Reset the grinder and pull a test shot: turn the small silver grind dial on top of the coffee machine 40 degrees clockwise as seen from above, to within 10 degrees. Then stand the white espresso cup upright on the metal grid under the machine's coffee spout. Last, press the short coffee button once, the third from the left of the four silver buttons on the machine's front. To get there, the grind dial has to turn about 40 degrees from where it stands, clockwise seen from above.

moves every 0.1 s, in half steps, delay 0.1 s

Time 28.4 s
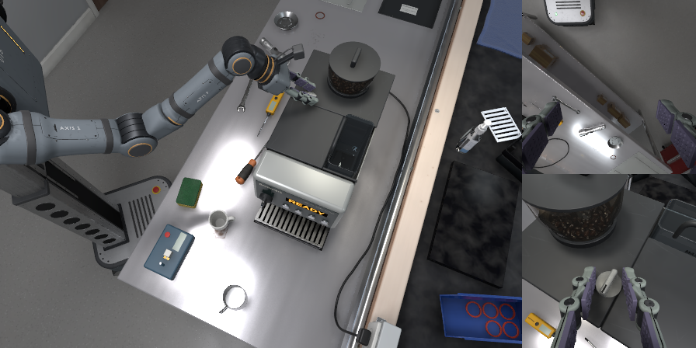C566 R524685386574566507509500400033e414684355 L386654489500600500464500593106e307581474

R498496493500504500500
R498496493500510500500
R497496495500522500500
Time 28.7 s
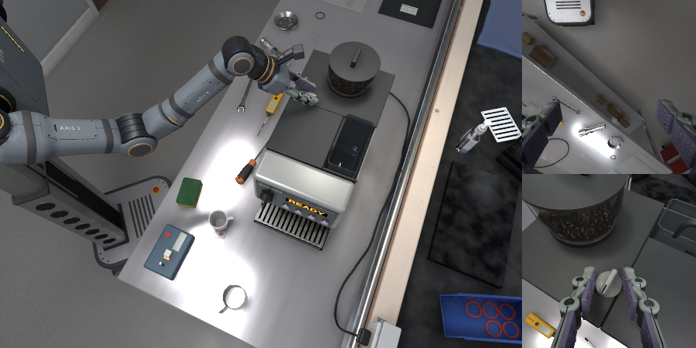C566 R524685386574566506508500400033e414684355 L386654489500600500464500593106e307581474

R497496495500532500500
R497496495500542500500
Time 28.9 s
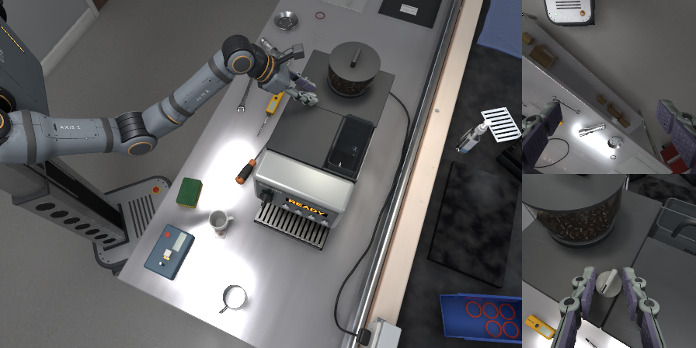C566 R524685386575566502503500400033e414683357 L386654489500600500464500593106e307581474

R497496495500546500500
R499496496500546500500
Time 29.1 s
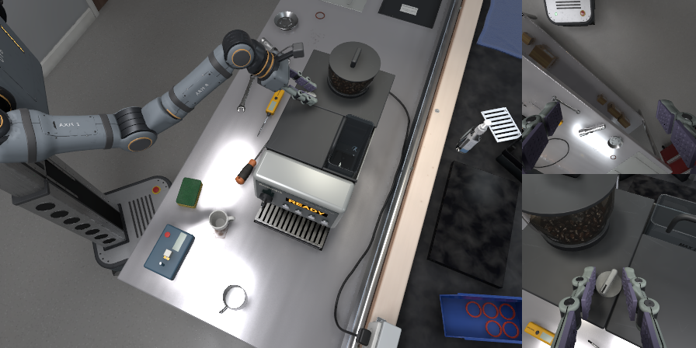C566 R524685386574567494492500400033e414681360 L386654489500600500464500593106e307581474

R499496496500546500500
R499496496500546500500
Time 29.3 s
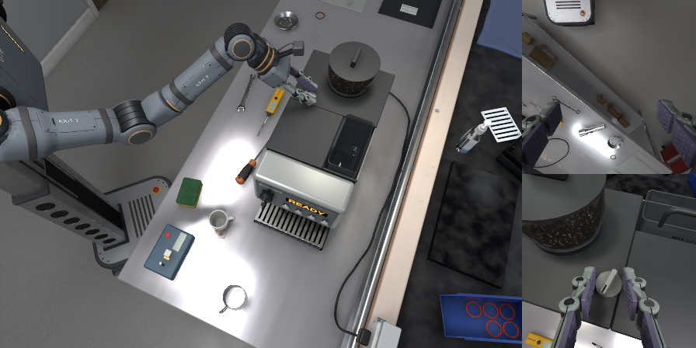C566 R524685387573567485480500402033e415678363 L386654489500600500464500593106e307581474

R499496496500548500500
R499496496498546499500
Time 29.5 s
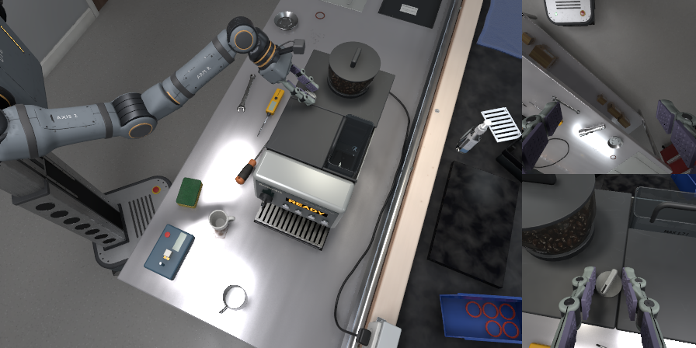C566 R524684387571567476468500405033e416673365 L386654489500600500464500593106e307581474

R499496496499544498500
R500496494499536498500
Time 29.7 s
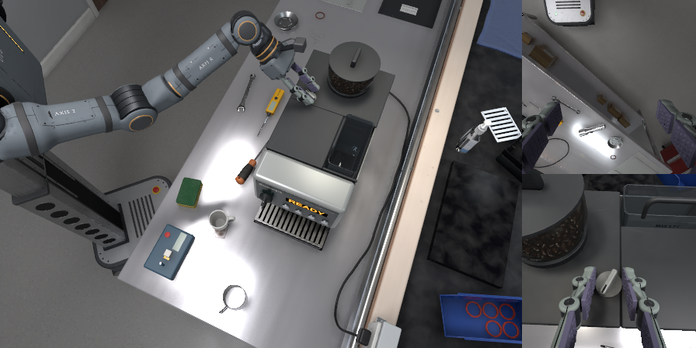C566 R524684387567567467456500410033e418667367 L386654489500600500464500593106e307581474

R500496494501526498500
R498496493500516500500
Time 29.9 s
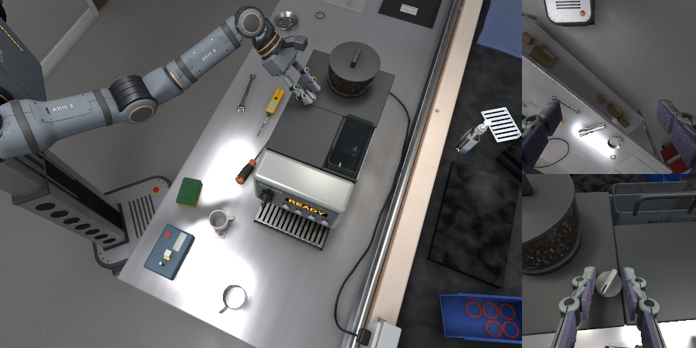C566 R524684387564566460447500415033e419662368 L386654489500600500464500593106e307581474

hold
hold
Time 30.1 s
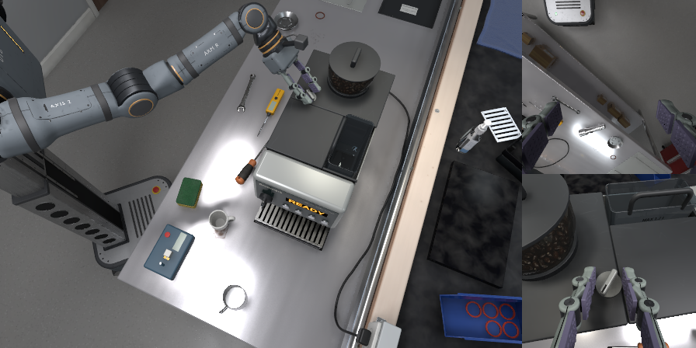C566 R524684387562566458444500417032e420659369 L386654489500600500464500593106e307581474

hold
hold
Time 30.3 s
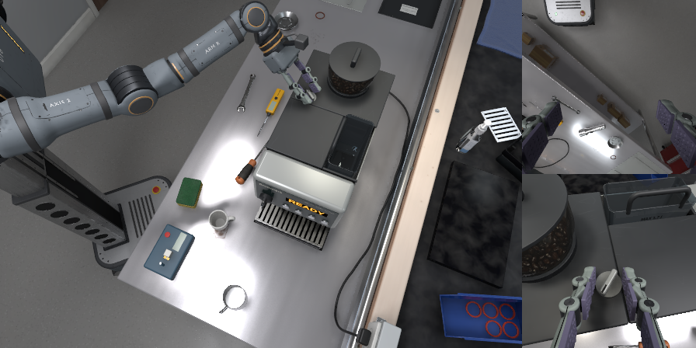C566 R524684387561566457443500418032e420659369 L386654489500600500464500593106e307581474

hold
R495498495
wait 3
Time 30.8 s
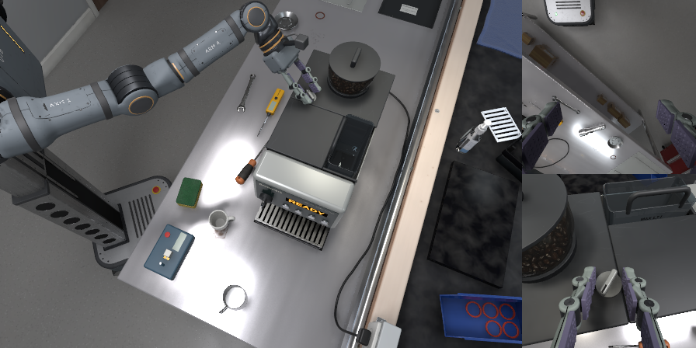C566 R524684387561566457443500418032e420659369 L386654489500600500464500593106e307581474

R495498495500500500500
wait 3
R495498495500500500520
hold
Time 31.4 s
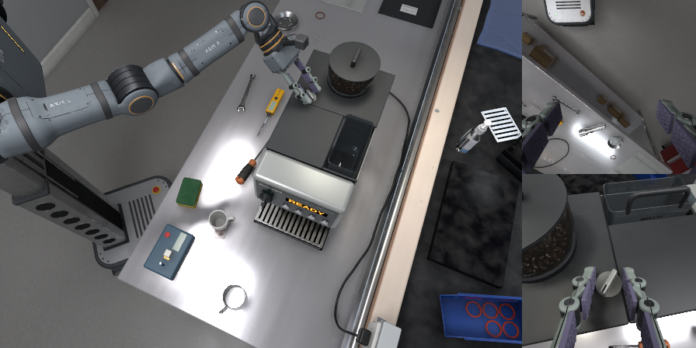C566 R524684387561566457443500418032e420659369 L386654489500600500464500593106e307581474

hold
hold
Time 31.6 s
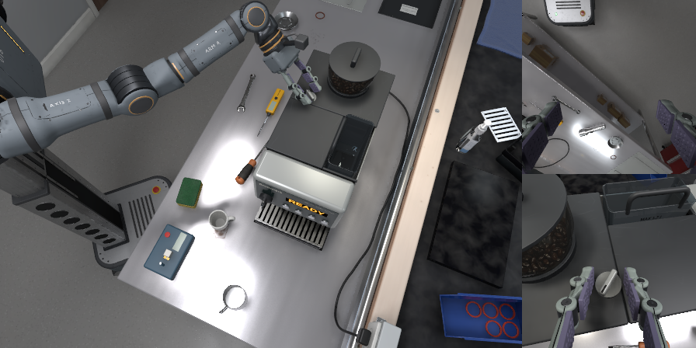C566 R524684387561566457443500418048e420659369 L386653489500600500464500593106e307581474

hold
hold
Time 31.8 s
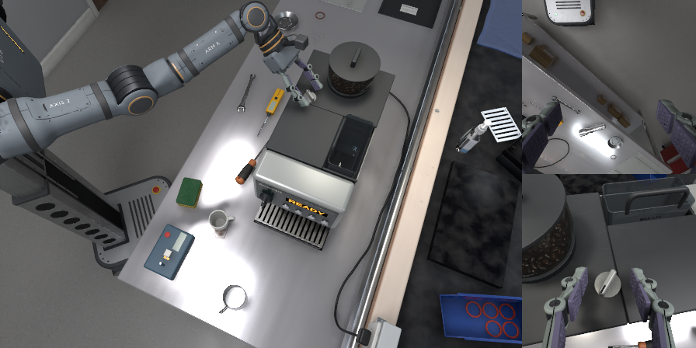C566 R524684387561566457443500418053e420659369 L386654489500600500464500593106e307581474

R497496497
R495490495
R491480495500498500507
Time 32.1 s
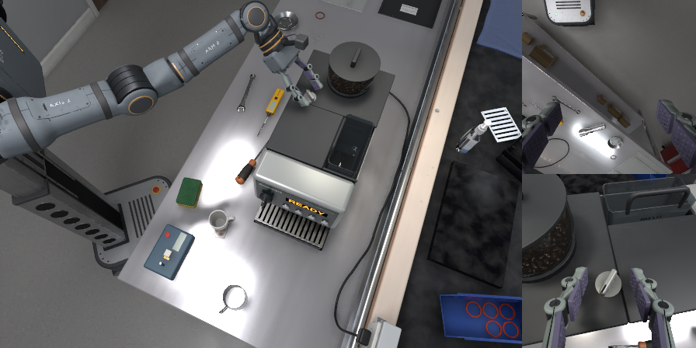C566 R524684387561566457443500418053e420658369 L386654489500600500464500593106e307581474

R480464497
R463454498501494502515
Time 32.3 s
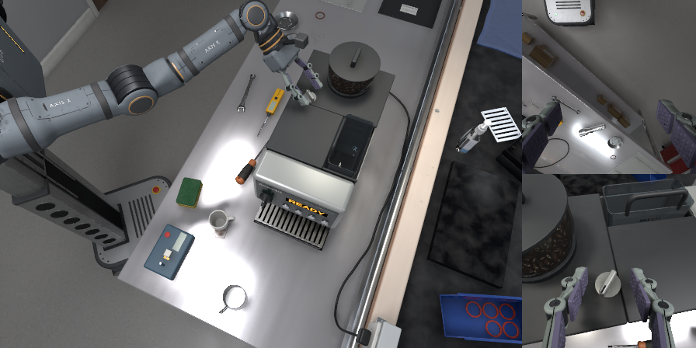C566 R523683387561566457443500418057e419660369 L386654489500600500464500593106e307581474

R441454496504488509500
R419470492506480516509
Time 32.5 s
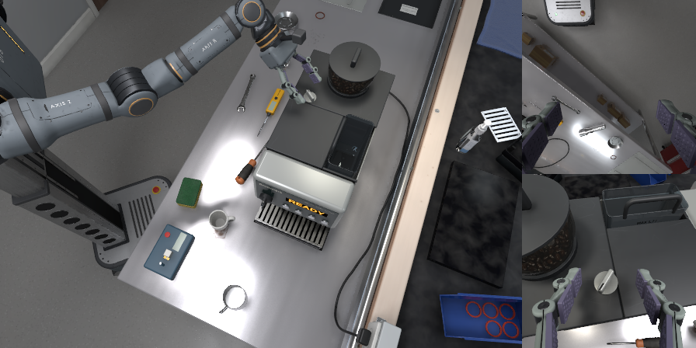C566 R520679387562567459445500417068e418663370 L386654489500600500464500593106e307581474

R401492483507470519500
R388514476511462522513
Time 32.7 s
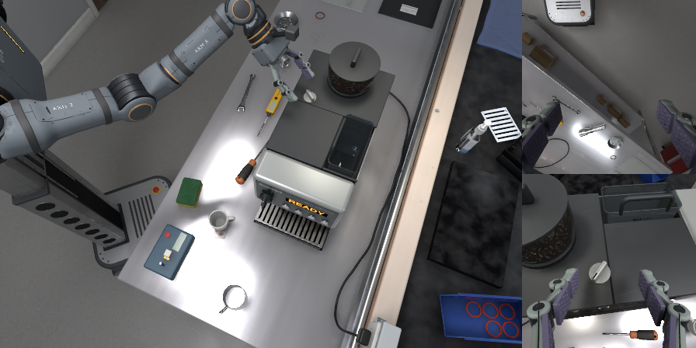C566 R514677387561571464451499413076e414670370 L386654489500600500464500593106e307581474

R385534465512458518500
R385548458515454514514
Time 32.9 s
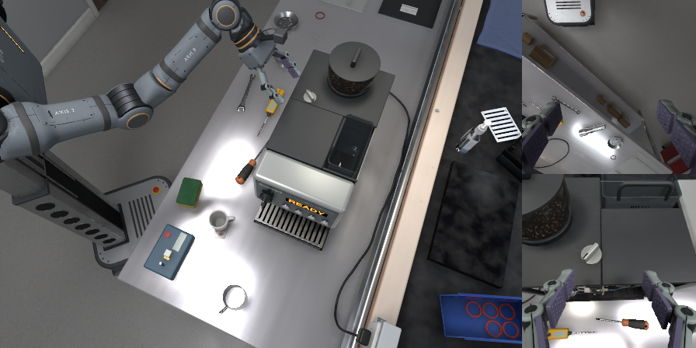C566 R505679385561575473460500408086e409680369 L386654489500600500464500593106e307581474

R389564451514452508500
R397576445514452502510
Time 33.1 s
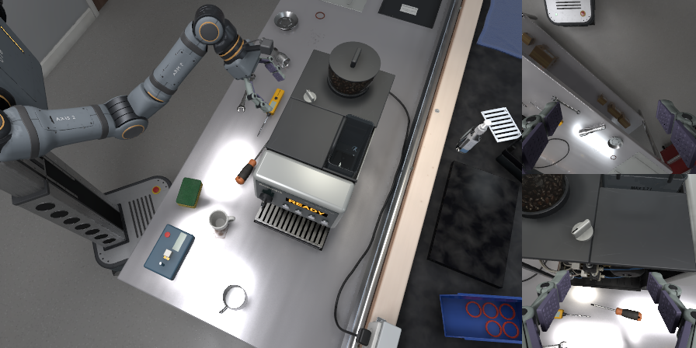C566 R497683382561577484472503404095e403689366 L386653489500600500464500593106e307581474

R408588435513452491500
R418596428512454485500
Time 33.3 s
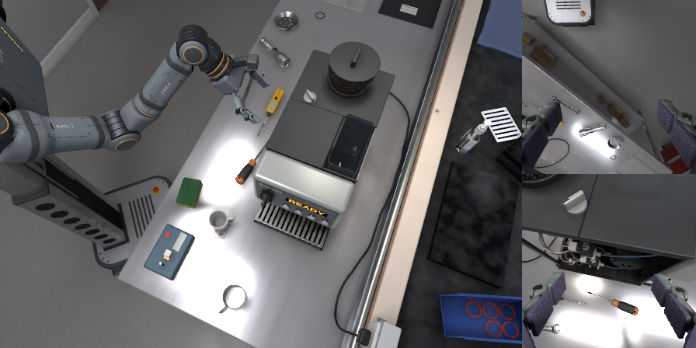C566 R490689378564577495484506401100e395698360 L386654489500600500464500593106e307581474

R430602421508456477500
R438606415505456472500
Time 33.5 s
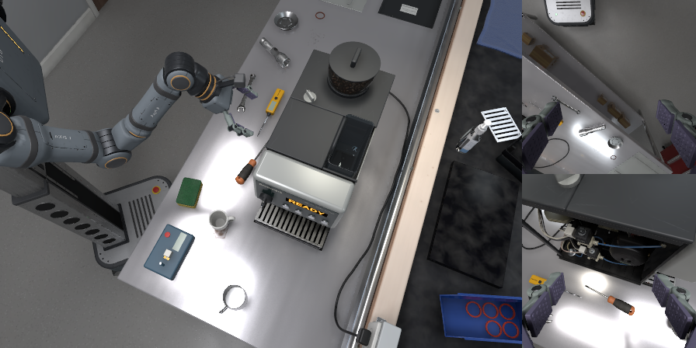C566 R484697372568573505496510401100e387707349 L386654489500600499464500593106e307581474

R445610414502456471500
R445612414499454475500
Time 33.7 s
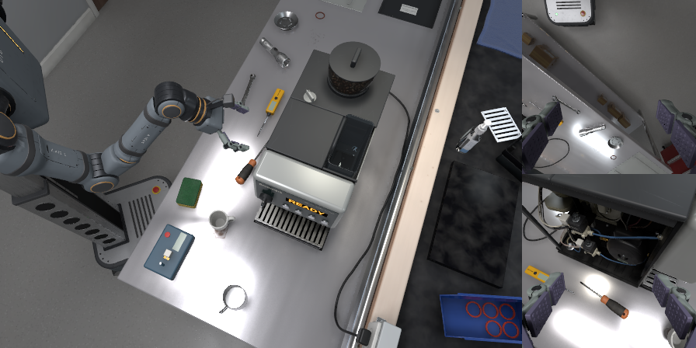C566 R480705366572568513508510401100e378713331 L386654489500600499464500593106e307581474

R444612418496452478500
R443614420492450483500
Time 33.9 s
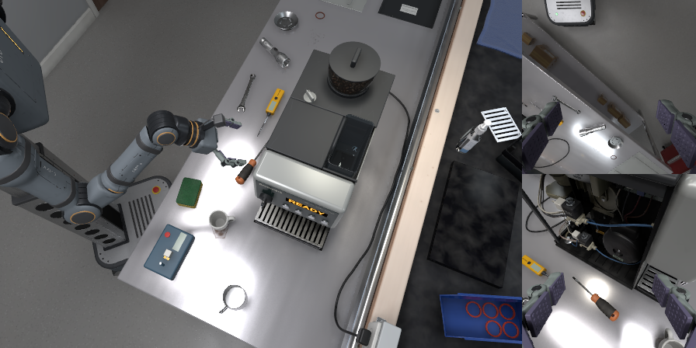C566 R477714359575563520520508402100e371712309 L386653489500600499464500593106e307581474

R443614420491450487500
R442614418490450491500
